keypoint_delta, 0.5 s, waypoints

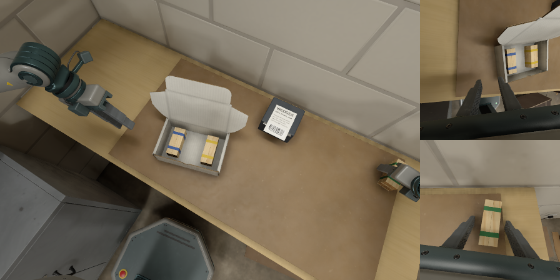R 602 723 148, 30 88 36, 77 0 -64, 75. L -274 600 285, 36 93 -9, 90 -37 -24, 40. Base. Camera 764, -1 93 36, 100 1 0

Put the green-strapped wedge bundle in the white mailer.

R500499501537500468462500531 L500500500 B500500500
